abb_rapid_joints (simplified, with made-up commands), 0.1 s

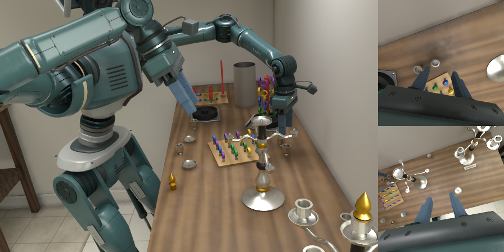R joints 130 66 -102 119 -79 83 38, 433 -254 1183, 41 12 -90, 27 -96 0, 42. L joints 95 34 -113 76 -82 69 28, 559 224 917, 4 0 -100, -19 -98 -1, 53. Torso joints 428. Base. Camera 708 -873 1439, -38 83 -41, 92 37 -10
T_ROB_R: MoveAbsJ [130.0,65.8,-102.3,118.7,-79.4,83.2,37.6], v10, fine, tool0;
T_ROB_R: g_MoveTo 41.6;
T_ROB_L: MoveAbsJ [95.0,34.3,-113.3,75.8,-82.2,69.5,28.4], v10, fine, tool0;
T_ROB_L: g_MoveTo 52.5;
Set_torso [427.6];
Set_base [0.0,0.0,0.0];

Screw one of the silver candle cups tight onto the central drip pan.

T_ROB_R: MoveAbsJ [130.0,65.9,-102.3,118.8,-79.4,83.2,37.6], v10, fine, tool0;
T_ROB_L: MoveAbsJ [91.4,33.6,-113.6,70.6,-81.7,68.7,25.6], v300, fine, tool0;
